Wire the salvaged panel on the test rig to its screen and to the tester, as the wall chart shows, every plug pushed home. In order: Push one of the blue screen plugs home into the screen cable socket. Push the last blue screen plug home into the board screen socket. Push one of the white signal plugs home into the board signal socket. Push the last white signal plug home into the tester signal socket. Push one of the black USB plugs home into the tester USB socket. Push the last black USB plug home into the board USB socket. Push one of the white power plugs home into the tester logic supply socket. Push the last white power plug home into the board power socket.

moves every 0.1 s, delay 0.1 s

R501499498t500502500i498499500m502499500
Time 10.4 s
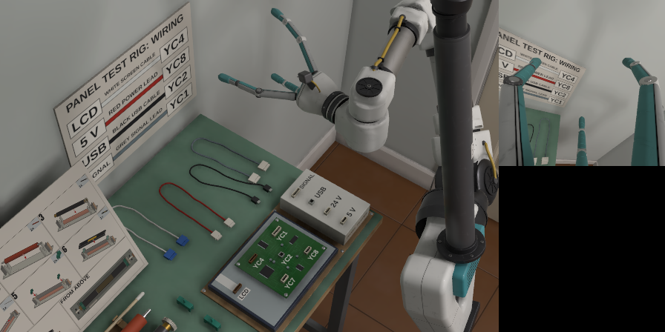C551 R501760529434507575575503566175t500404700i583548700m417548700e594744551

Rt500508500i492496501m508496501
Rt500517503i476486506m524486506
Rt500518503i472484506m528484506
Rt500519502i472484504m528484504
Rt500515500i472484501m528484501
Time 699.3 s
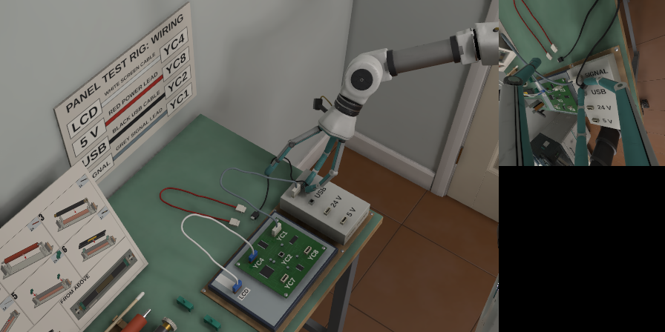C551 R529841509460584464591539490068t500404700i511505700m489505700e644755531

hold
hold
R502497496502503501500i499500500m501500500
R503496495504506501500
R506494492508510502500
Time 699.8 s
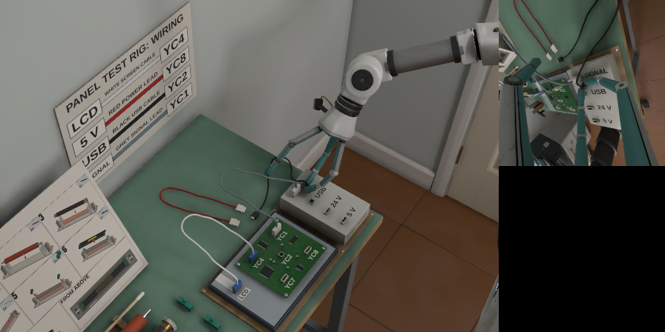C551 R530841508459584466591540488069t500404700i512506700m488505700e646755531

R507492490510513503500m503500500
R507491488512516503500
R506492487512518502500
R504493486512520500500e501491500
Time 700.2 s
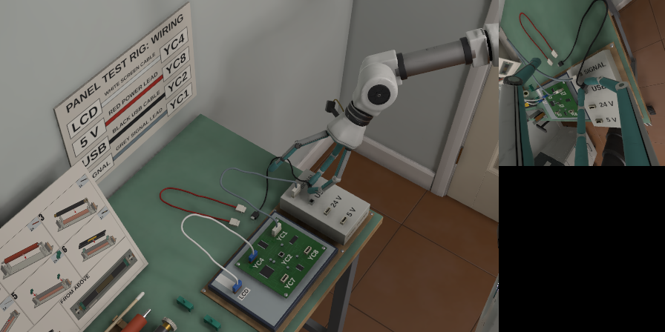C551 R531839507453586483587544479069t500404700i512506700m488505700e651754530

R502494485512521499500e489489503
R501495485512521498500
R500496486512521498500
R500496487512522497500
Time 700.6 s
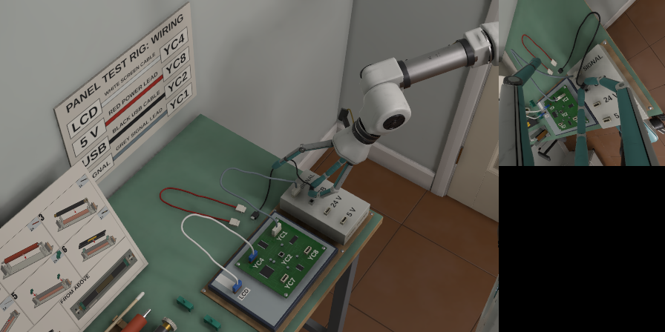C551 R532839504453588504582546466069t500404700i512506700m488505700e646750531

R500495487512522498500
R500496487512523498500
R500497487512523500500
R500498487511523501500e443492499
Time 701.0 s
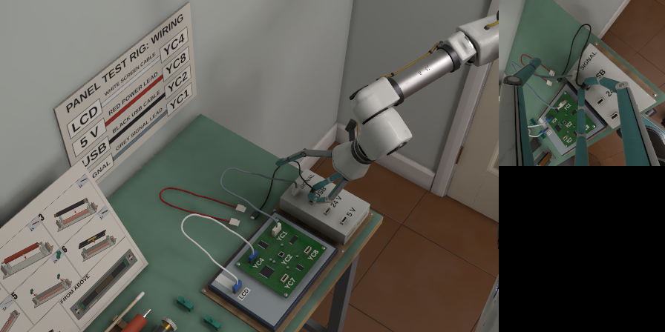C551 R532838502458587526574549453069t500404700i512506700m488505700e630747533

R500499487510523503500e440496496
R499500487510522504500e439498493
R499500487510522504500
R499500490507517502500
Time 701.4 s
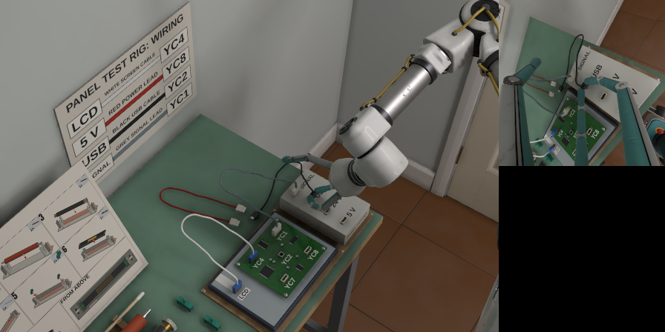C551 R532838500464582544559557443069t500404700i512506700m488505700e610746531

R499499493
R500499498498501498500
R501499502493492495500
R500499506489485493500
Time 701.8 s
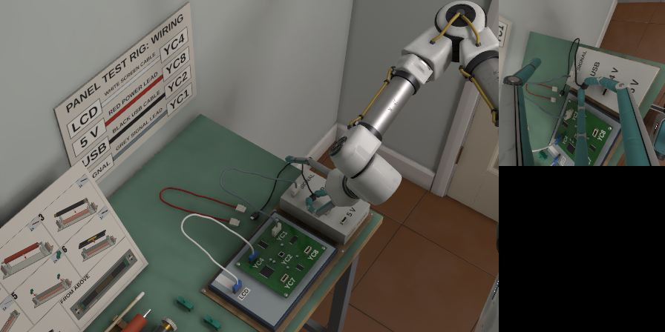C551 R532838499468582547556556440069t500404700i512506700m488506700e606746530

R499499507487482493500
R499499506488484494500
R499498504491487496500
R499498502494491498500
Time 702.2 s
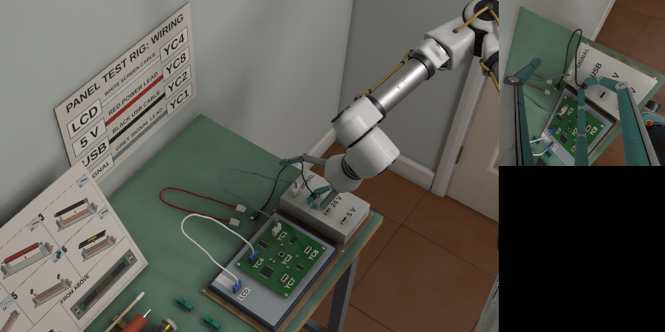C551 R532839500467590530570544444069t500404700i512506700m488506700e619746533

hold
hold
R500499498
hold
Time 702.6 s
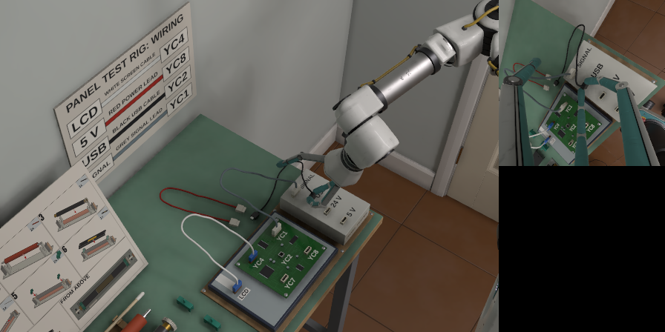C551 R532839500467591526573542446069t500404700i512506700m488506700e622746533

hold
hold
hold
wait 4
R501499500496502503500
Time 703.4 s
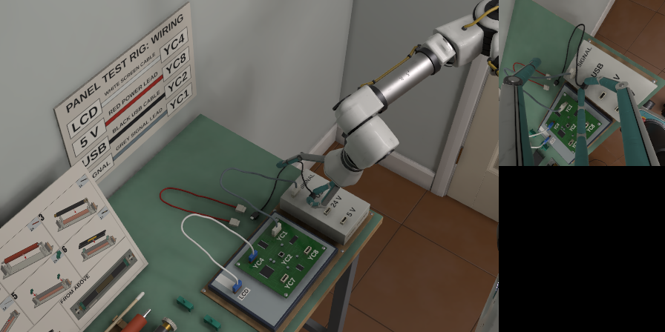C551 R532839500467591526573542446069t500404700i512506700m488506700e622746533

R502500502492504505500
R502501502492504505500i498500500m502500500
R502502502
R501501500498501503500i499500500
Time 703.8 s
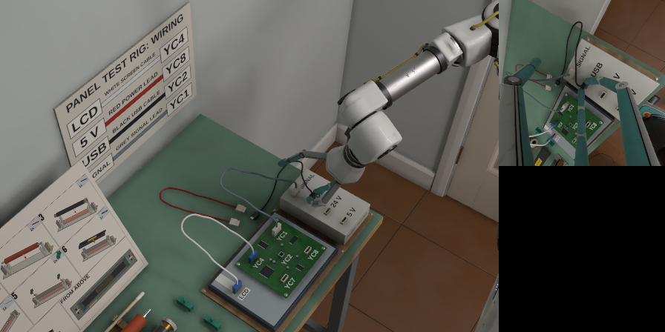C551 R532839501463591521569542441070t500404700i512506700m488506701e628748533

hold
R501499499502500503500
R501499499503500504500
R501500500504500505500e507500500
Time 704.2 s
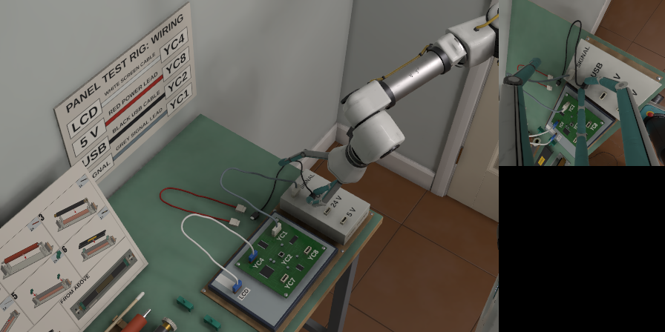C551 R532839501461589522568544441070t500404700i512506701m488506701e630749533

R500500499504500505500
R501499499503500504500
hold
hold
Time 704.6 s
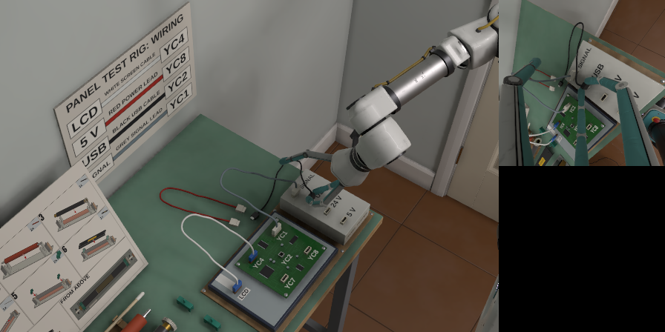C551 R532839501457587525565549442070t500404700i512506701m488506701e631748533

hold
hold
hold
hold
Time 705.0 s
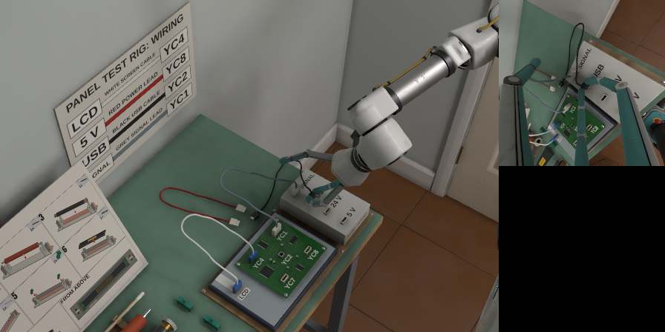C551 R532839501457587525565549442070t500404700i512506701m488506701e631748533

hold
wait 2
R499500499
R499500500
R498500500
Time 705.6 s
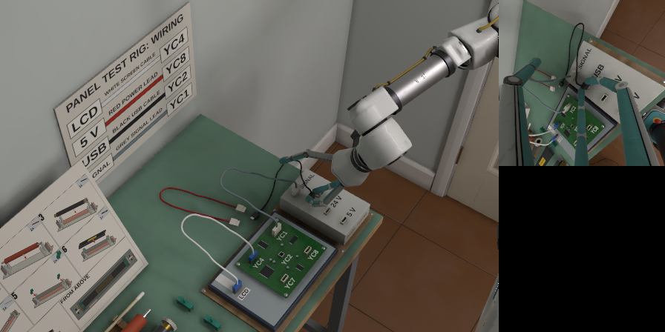C551 R532840501457587525565549442070t500404700i512506701m488506701e631748533

hold
R499500500
hold
R500499499
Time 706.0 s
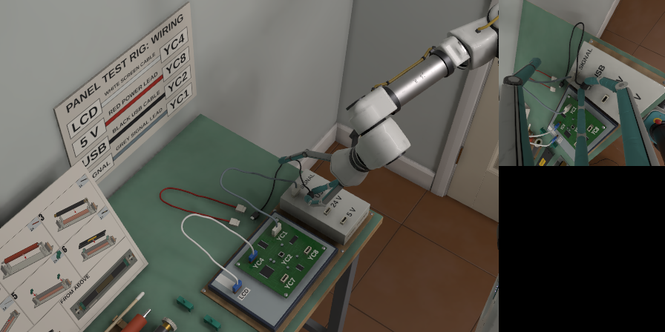C551 R531840502457587525565549442070t500404700i512506701m488505701e630748533

hold
hold
hold
hold
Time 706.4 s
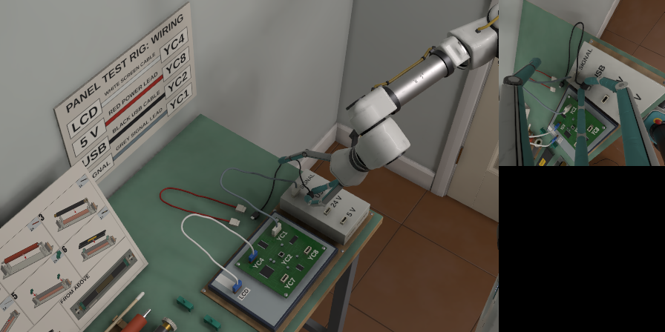C551 R531840502457587525565549442070t500404700i512506701m488505701e630748533

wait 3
R500499497503500498500
R500499496505500496500
R499499494508500494500
R499499494509500494500
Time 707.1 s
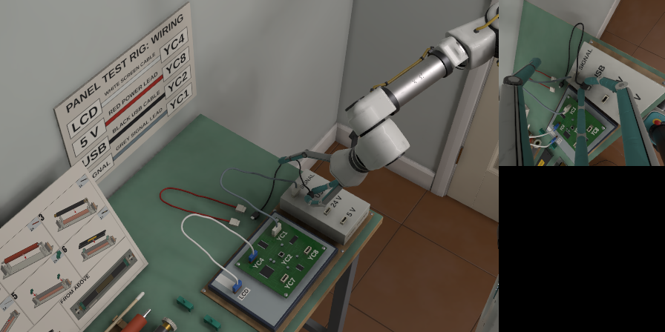C551 R531840501459587527566549444070t500404700i512506701m488505701e626748533

R499499495507500495500
hold
hold
hold
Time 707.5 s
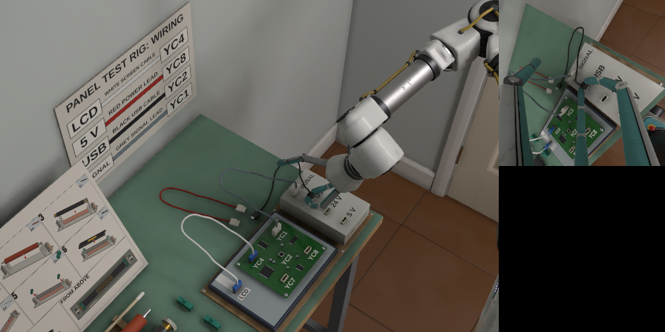C551 R531840501463587533569550447069t500404700i513505701m488505701e620747533

hold
hold
hold
hold
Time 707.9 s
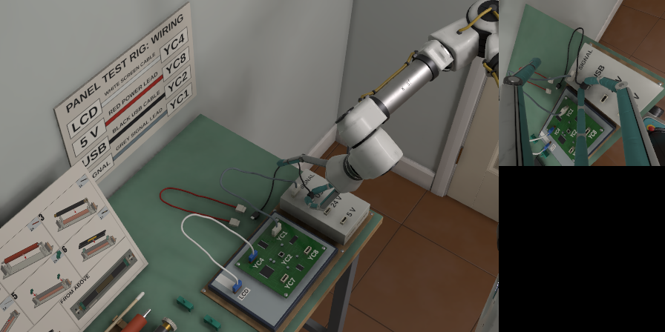C551 R531840501463587533569550447069t500404700i513505701m488505701e619747533

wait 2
Ri504502500m497502500
Ri505503500m495503500
Ri506504500m493504500
Ri501501500m498502500
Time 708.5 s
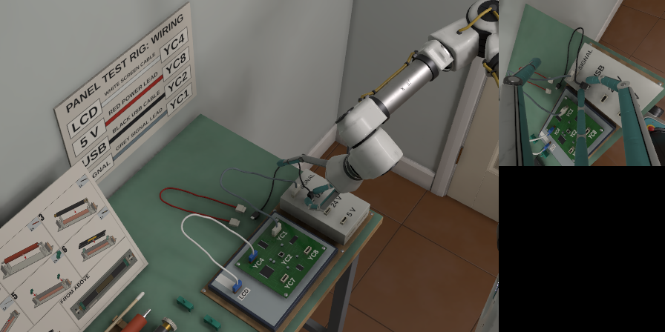C551 R531840501463587533569550447076t500404700i517508701m483508701e619747533

Ri498500499m501501499
hold
Ri498500499m502500499
hold
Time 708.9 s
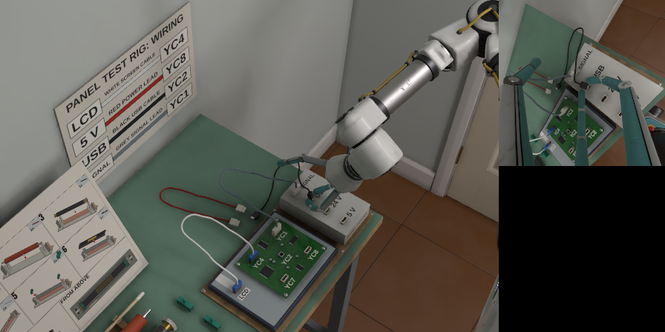C551 R531840501463587533569550447075t500404700i515508700m485509700e619747533

hold
R500498500497498501500
R500497502495495501500
R501497504492493502500
R501497504491491502500
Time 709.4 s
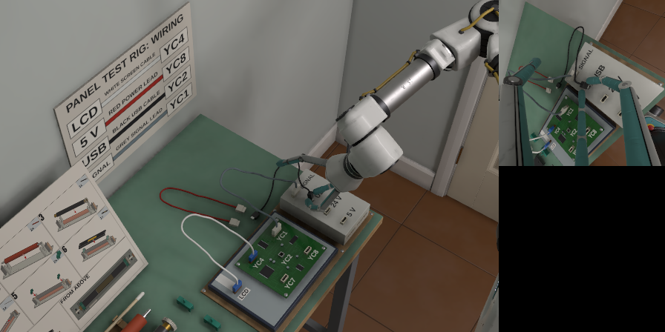C551 R531840501462588530570548448075t500404700i515508699m485509700e625747533

R501497504491491502500
R500497503491491502500
R500496503491491503500
R500496503491491503500
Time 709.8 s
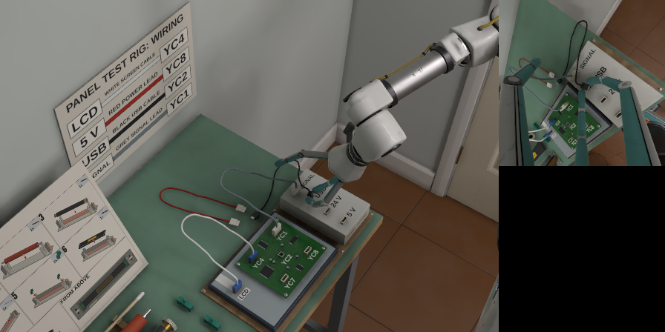C551 R531839502458589517574545450075t500404700i515508699m485509700e635749533

R500496503491491503500
R500497503491491502500
R499497503490491502500
R499497502491491502500
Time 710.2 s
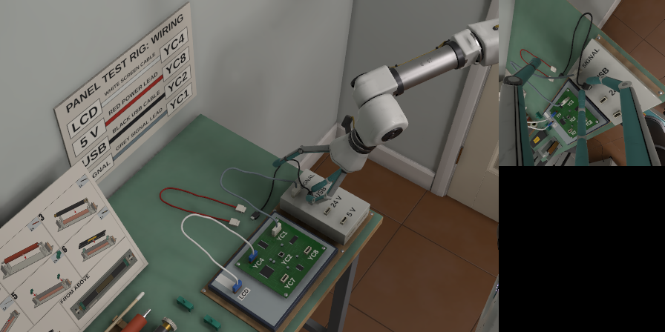C551 R531839502455589504578542453075t500404700i515508699m485509700e643751532

R499497502493493502500
hold
hold
hold
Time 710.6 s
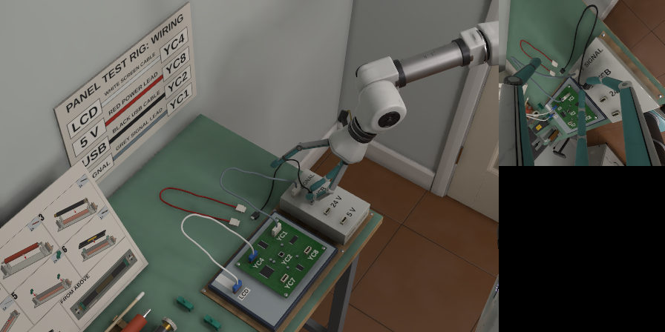C551 R530838503453588495580540456075t500404700i515508699m485509700e646752531

hold
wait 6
Ri496498500m504498500
hold
hold
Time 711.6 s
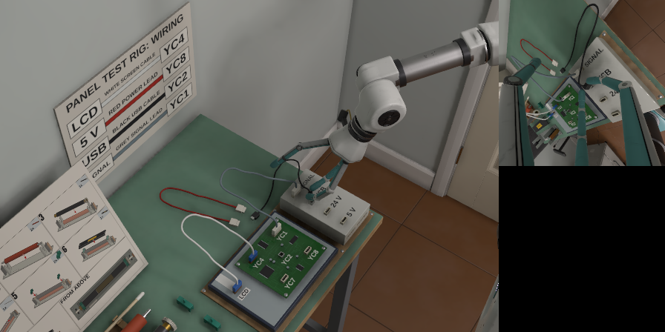C551 R530838503453588494580540456072t500404700i513507699m486508700e647752531

hold
hold
Rm502499499
Ri498500500m503499499
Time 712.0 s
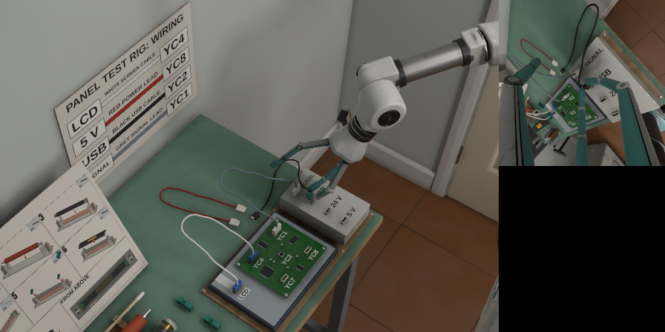C551 R530838503453588494580540456070t500404700i512507700m488507700e647752531

Ri497500500m504498499
hold
Ri497500499
Rm502500500
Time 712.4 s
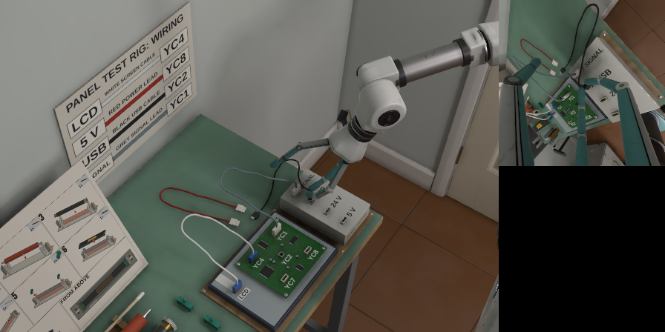C551 R530838503453588494580540456068t500404700i511507700m490505699e647752531

Ri497500498m500503501
Ri499500498m499504501
Ri500500499m498506501
Ri506503500m494507501
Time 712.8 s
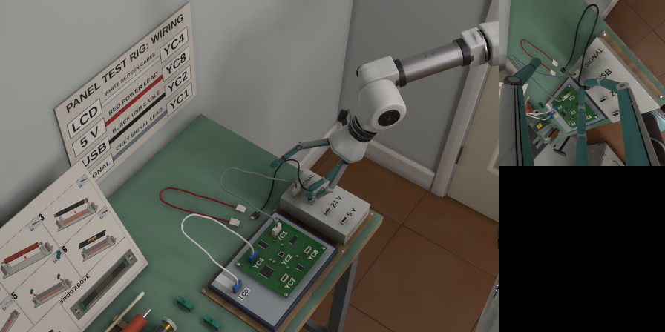C551 R530838503453588494580540456068t500404700i509506698m489506700e647752531

Rm491508500
Rm491506499
Rm494503499
Rm501497499
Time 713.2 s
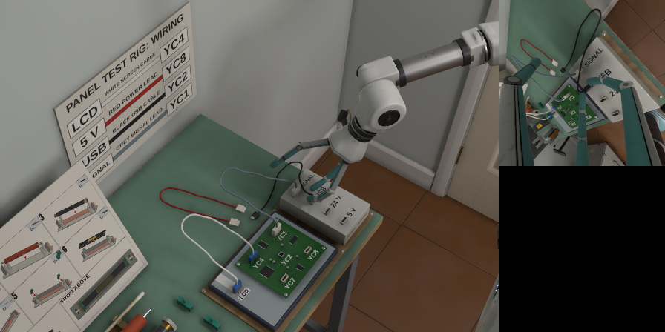C551 R530838503453588494580540456080t500404700i515509698m479513699e647752531

Rm505495500
Ri500500501m506496500
hold
hold
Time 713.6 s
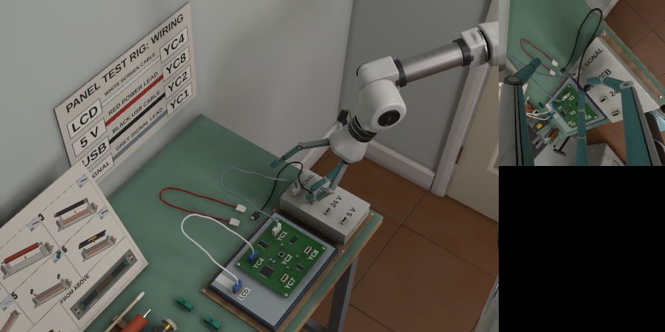C551 R530838503453588494580540456076t500404700i515510699m484509699e647752531

Ri500499500
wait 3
R500500498
hold
hold
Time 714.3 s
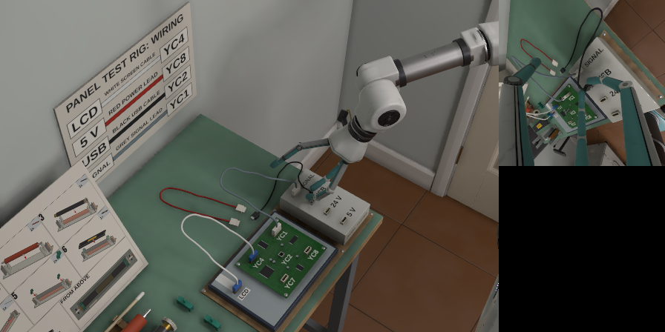C551 R530838503453588494580540456075t500404700i515509699m484509699e646752531

hold
hold
Ri496498500m504498500
Rm507497501
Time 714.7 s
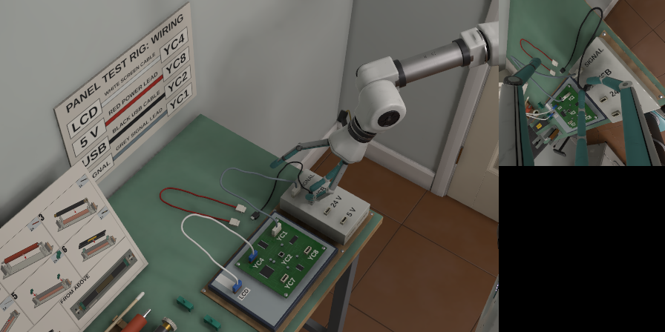C551 R530838503453588494580540456074t500404700i515508699m485508699e646752531

Rm511496501
Rm511496500
Ri498499500m509498499
Ri495498500m505501498
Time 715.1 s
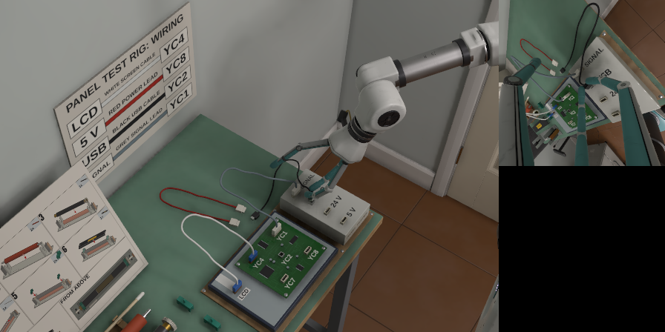C551 R530838502453588494580540456068t500404700i515507700m493503701e646752531

Ri491498499m500504497
Ri488497498m495507497
Ri486498496m492509497
Ri489501496m490507498
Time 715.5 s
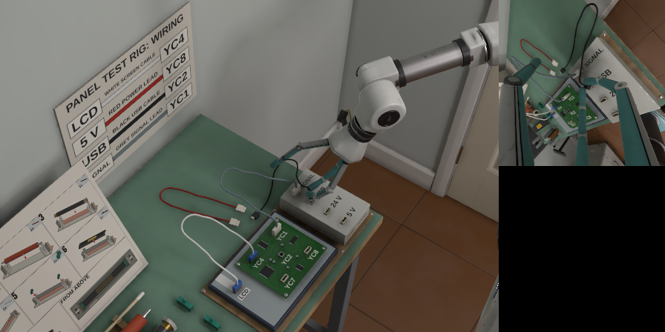C551 R530838503453588494580540456068t500404700i507505699m487510698e646752531

hold
hold
Ri518502504m509491503
Ri528503506m509492503
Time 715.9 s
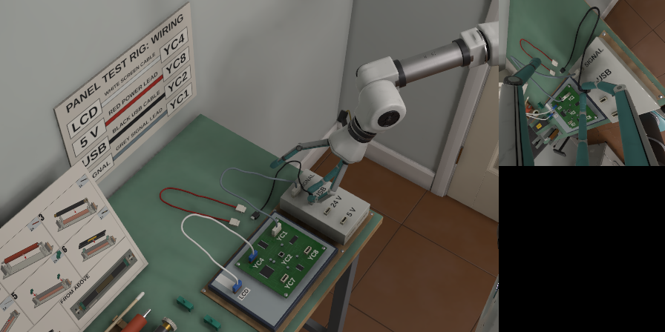C551 R530838503453588494580540456070t500404700i504505697m482512697e646752531

Ri517502504m507494502
Ri498501500m502499500
Ri489499498m500502500
Ri491499498m500503500
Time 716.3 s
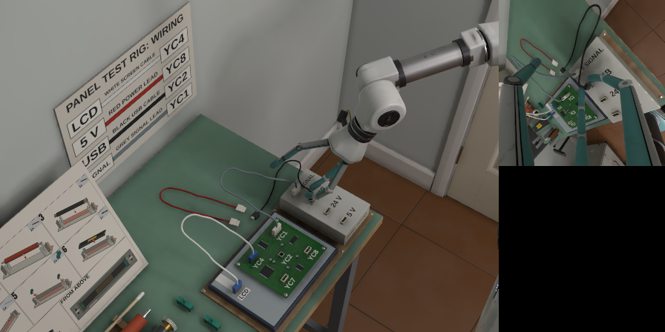C551 R530838502453588494580540456072t500404700i516508701m489505699e646752531

Rm499504501
hold
Ri499500500m500504502
Rm501502501
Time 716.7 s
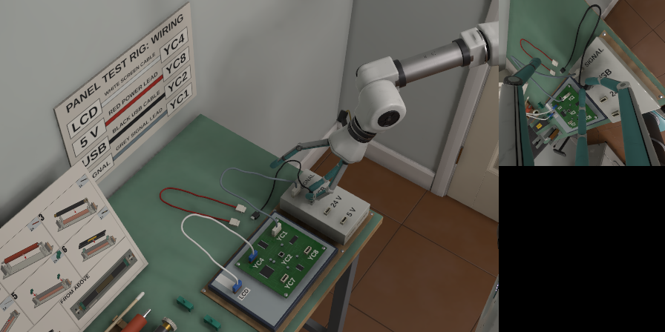C551 R530838503453588494580540456072t500404700i513507700m487509700e646752531

Ri498500500m502499500
R501499498501503500500i497499500m503495498
R501499497503508499500i496499499m504493496
R500498495505512497500m505492495
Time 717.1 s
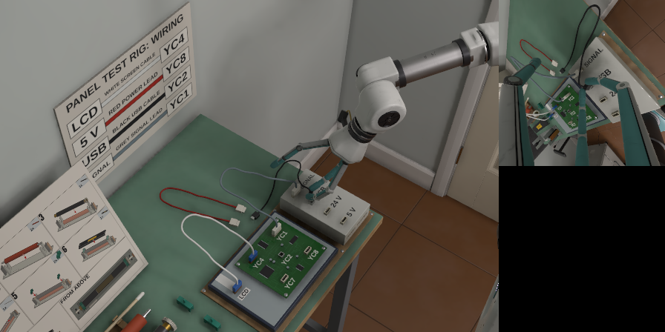C551 R530838503453588496579540454069t500404700i512506700m488506700e646752531

R499498495506514497500i495500499m505494496e480491504
R499497495506515496500i495501498m504499498
R499498496506516496500i498501499m500505502
R499498496506516496500i500500499m497511505
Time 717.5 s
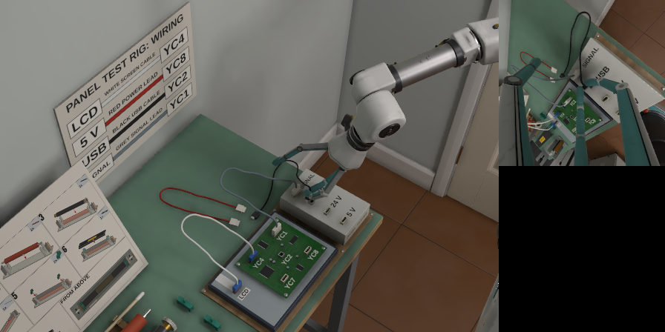C551 R530838502457590508573540445065t500404700i509508699m491502697e639749532

R499498496507516497500i503499500m496514506
R499498496507516497500m496515505
R499498496507516496500i503498501m497508503
R499498496505513497500i500499501m499497499
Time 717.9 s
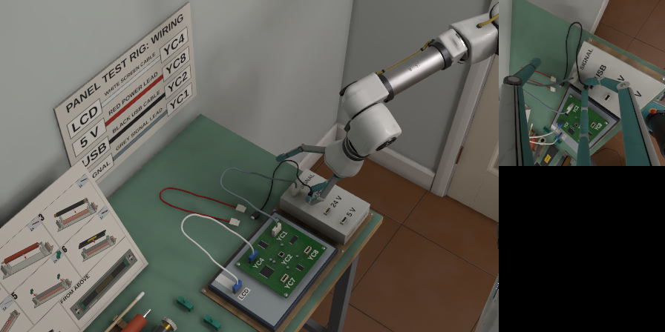C551 R530838503463590521564542435076t500404700i512506699m486518703e628747533

Rm502490497
R500499498i498501500m503490497
Rm502494498
hold
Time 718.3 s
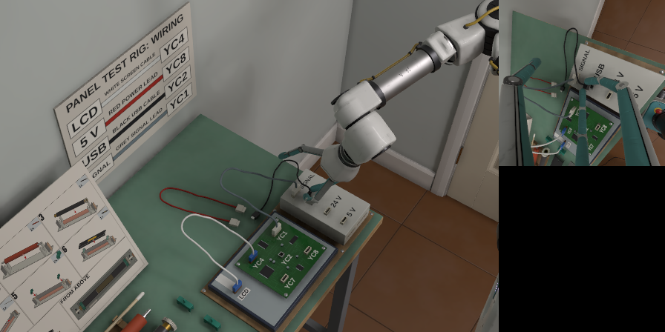C551 R530838502466590526560542432070t500404700i512507700m488508700e623746533

hold
hold
hold
hold
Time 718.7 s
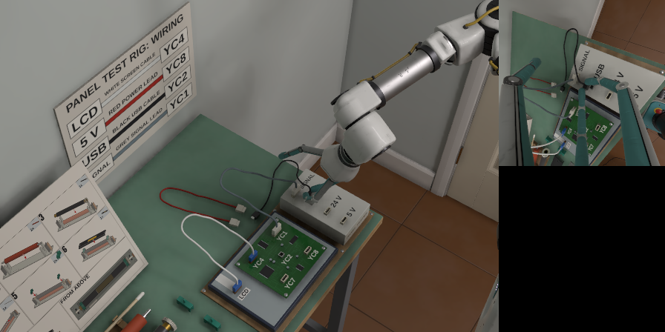C551 R530838503466590526560542432069t500404700i512507700m488507700e623746533

hold
hold
Ri507504500m493504500
Ri513507500
Ri510506500
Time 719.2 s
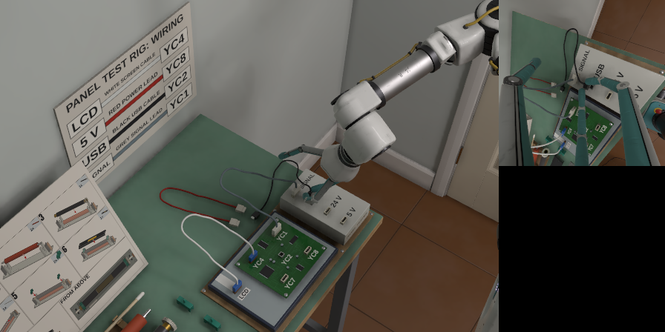C551 R530838503466590526560542432078t500404700i517510700m483509700e623746533

Ri503502500
Ri497499500
hold
hold
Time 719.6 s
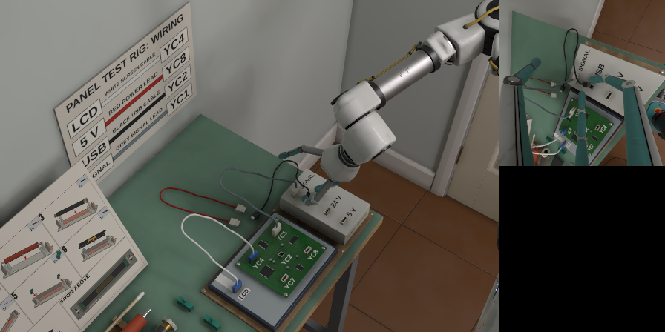C551 R530838503466590526560542432081t500404700i519511700m481511700e623746533

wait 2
R502500499500496505500
R503501500500491511500
R505502501500488515500
R506502501500486517500
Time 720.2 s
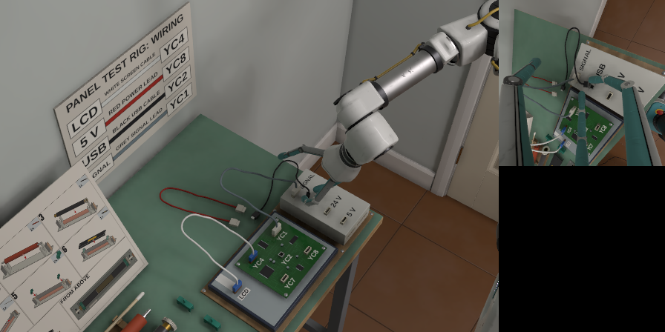C551 R530838503460588524561546435081t500404700i519511700m481511700e631748533

R505502501501485517500
R504502500501485518500
R505503500501485518500
R505503501500486518500
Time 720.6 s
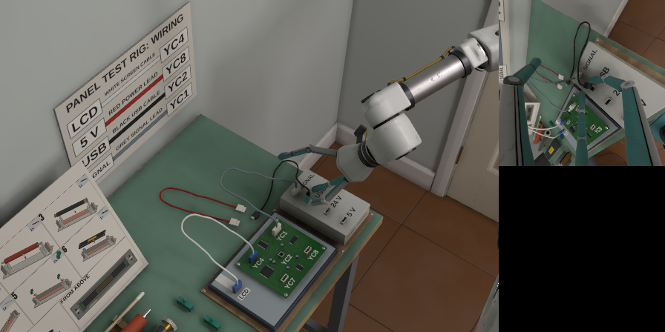C551 R530839503441579517561558445081t500404700i519511700m481511700e648753531

R505504501500485517500
R504503501500485517500
R503504501501485518500
R503504502501486517500
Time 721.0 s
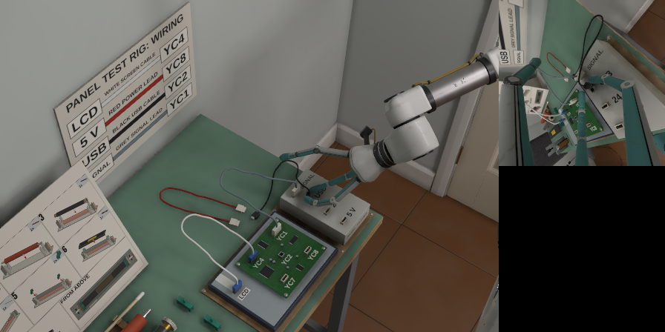C551 R530840503426566507557569455081t500404700i519511700m481511700e662756527

R503503501500490513500
hold
hold
hold
